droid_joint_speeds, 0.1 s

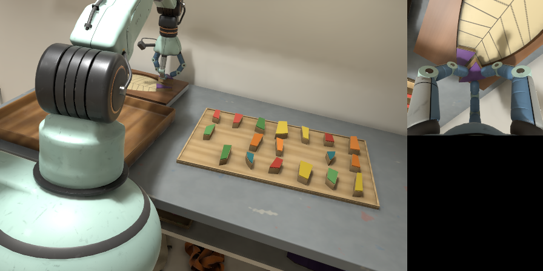R joints -13 58 52 -2 62 5, 641 148 65, 0 0 -100, 99 15 0, 26, tips 0 -22 132, 18 10 132, -18 10 133. Torso joints 278. Base. Camera -524 -368 600, 82 25 -51, 35 -93 10

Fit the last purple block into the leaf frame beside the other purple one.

[0.01, -0.07, 0.24, -0.01, -0.29, 0.00, 0.92, 0.000, 0.000, 0.000, 0.000, 0.000, 0.000, 0.000, 0.000, 0.000, 0.000, 0.000, 0.000, 0.00]
